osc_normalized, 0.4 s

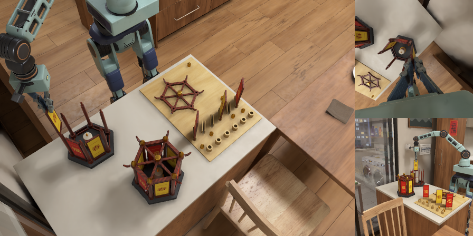R 349 -534 321, 0 0 -100, -55 -84 0, 6. Base. Camera 1043 -599 1190, -37 37 -85, 66 75 4

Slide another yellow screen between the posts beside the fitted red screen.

[-0.004, 0.001, -0.525, 0.000, 0.000, 0.000, 1.00, 0.000, 0.000, 0.000]
